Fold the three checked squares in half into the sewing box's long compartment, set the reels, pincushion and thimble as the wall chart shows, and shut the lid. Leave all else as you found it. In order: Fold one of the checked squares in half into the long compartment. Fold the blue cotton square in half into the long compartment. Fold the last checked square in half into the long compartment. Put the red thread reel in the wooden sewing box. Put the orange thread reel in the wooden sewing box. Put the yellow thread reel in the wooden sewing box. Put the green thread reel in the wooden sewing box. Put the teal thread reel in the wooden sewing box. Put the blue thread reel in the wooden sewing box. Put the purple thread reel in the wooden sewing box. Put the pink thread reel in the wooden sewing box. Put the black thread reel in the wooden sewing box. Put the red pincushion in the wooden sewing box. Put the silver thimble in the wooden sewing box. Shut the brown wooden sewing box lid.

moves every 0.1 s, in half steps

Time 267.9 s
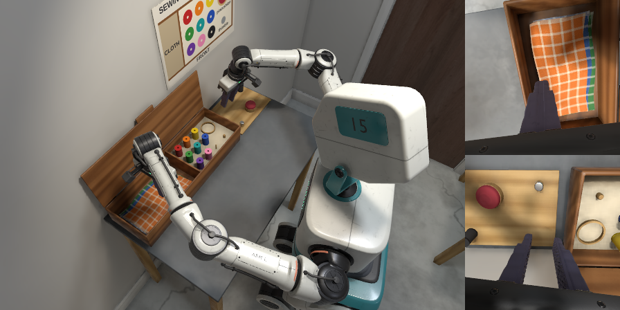C555 R499747495481597517433500426035e584696491 L445746386500600500417500556000e487694326

R528500590502508501500
R528500590500508500500e525502505
R526500586500506500500
R525498577502506501500
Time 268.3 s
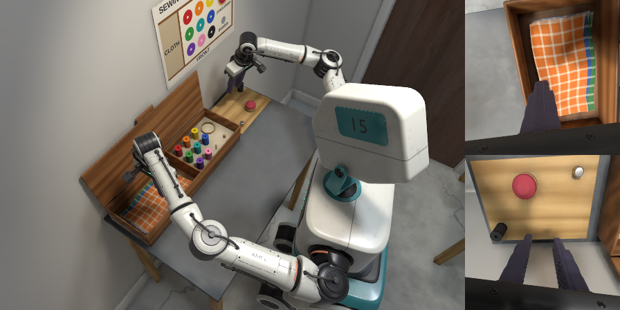C555 R505747514482597517429499429035e590698493 L445746386500600500417500556000e487694326

R524500575503506499500
R522500571503506499500
R521500565502506501500
R518504558500504500500
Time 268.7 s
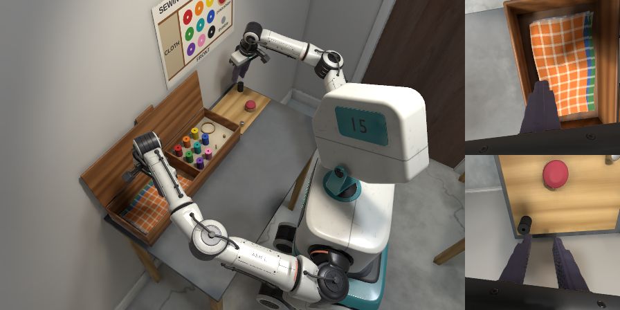C555 R510747530482597519426500432035e591699493 L445746386500600500417500556000e487694326

R515510552500504500500
R513520541
R510528531503502499500
R505532521
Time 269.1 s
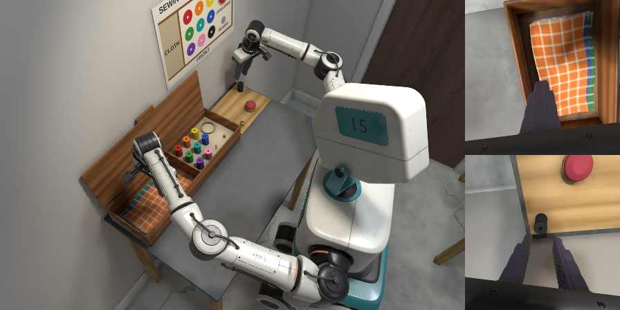C555 R513752538483597519425500434035e591701494 L445746386500600500417500556000e487694326

R502532511500502500500
R502528504
R502524501
R500518500
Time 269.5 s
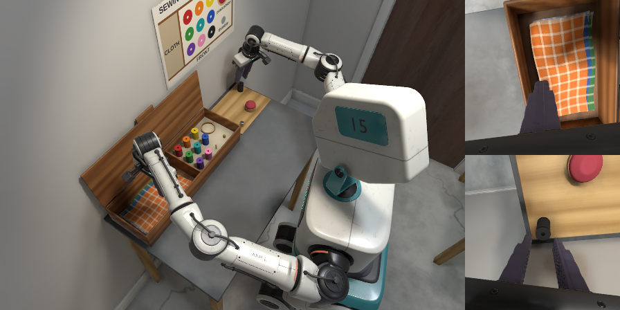C555 R513758539483597519425500434035e592703494 L445746386500600500417500556000e487694326

R500512500
R500506500
R500502500
hold
hold
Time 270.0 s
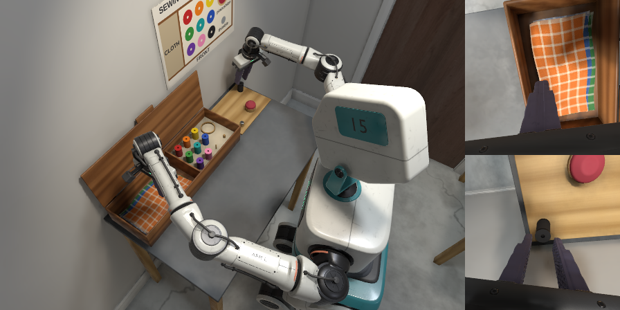C555 R513759539483597519425500434035e592704494 L445746386500600500417500556000e487694326

R500506500
R500512500
R500518500
R500522500
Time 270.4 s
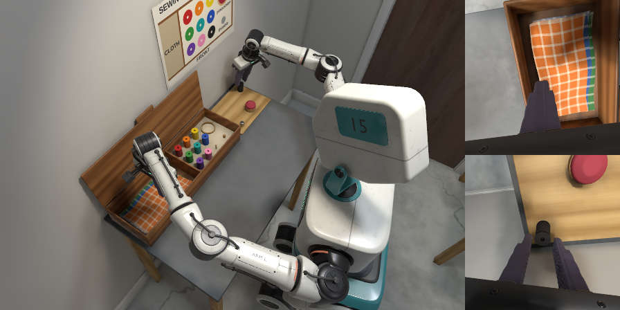C555 R513762539483597519425500434035e592704494 L445746386500600500417500556000e487694326

R500524500
R500524500
R500522500
R500518500
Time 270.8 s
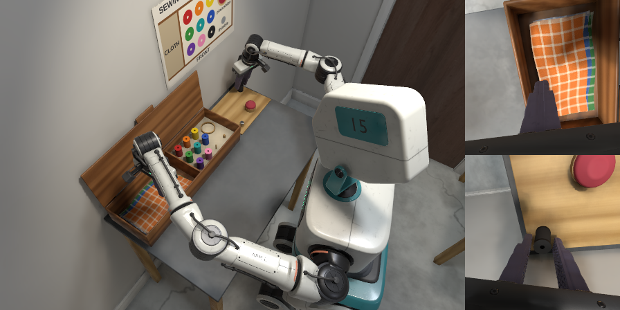C555 R513767539483597519425500434035e593706495 L445746386500600500417500556000e487694326

R499514502
R500510500
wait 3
R500500500500500500497
hold
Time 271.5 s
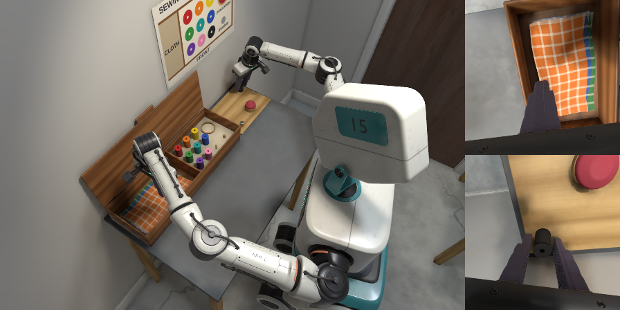C555 R513769539483597519425500434035e593707495 L445746386500600500417500556000e487694326

hold
hold
R500500500500500500497
hold
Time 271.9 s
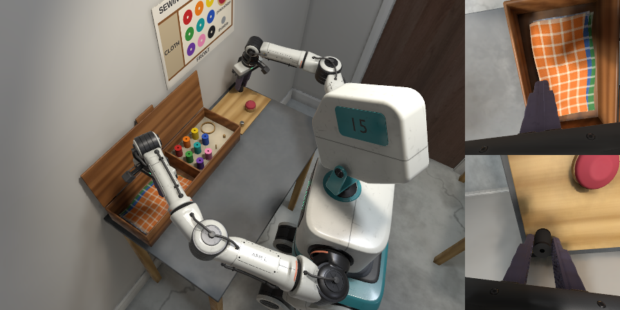C555 R513769539483597519425500434029e593707495 L445746386500600500417500556000e487694326

R500500500500500500497
hold
R500500500500500500497
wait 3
R500494500
R500486500
R500476500
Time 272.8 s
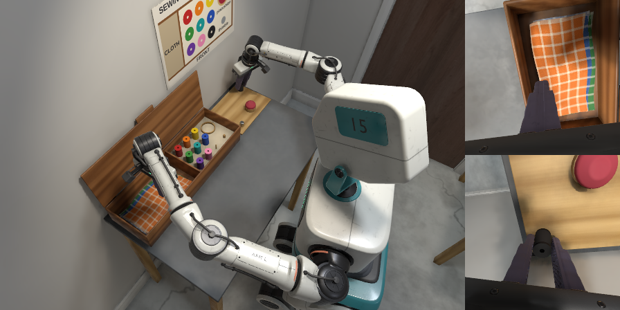C555 R513768539483597519425500434028e593706495 L445746386500600500417500556000e487694326

R499468502e497484498
R500460500e497482498
R499452497e498480496
R499444497e493478495
